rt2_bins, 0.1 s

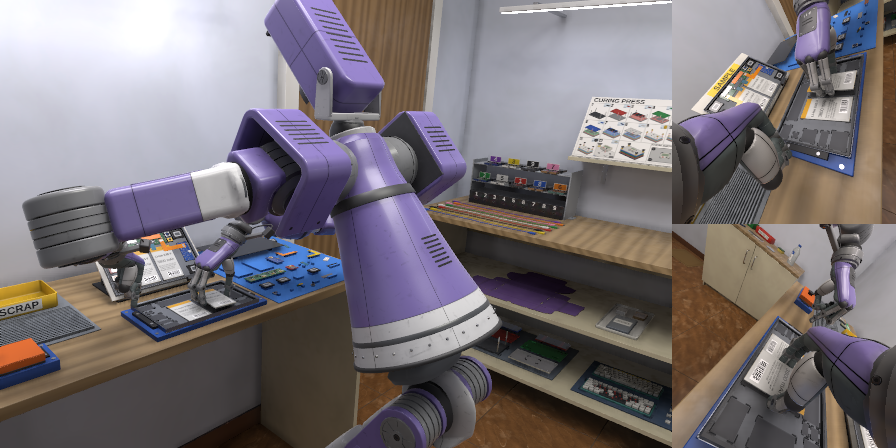R 400 98 835, 1 5 -100, 0 100 5, 53, tips 16 12 125, 24 80 125, 6 80 125, -10 43 56. L 423 285 865, -1 1 -100, -71 71 1, 0, tips 21 -44 80, 17 -47 124, 7 -43 74, -10 -40 66. Base. Camera -536 728 1316, 64 -72 -25, -74 -67 5

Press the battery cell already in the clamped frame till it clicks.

0 128 128 127 128 128 128 151 127 127 128 128 128 128 128 128 128 128 128 128 128 128 128 128 128 128 255 128 128 128 128 128 128 128 128 128 128 128 128 128 128 128
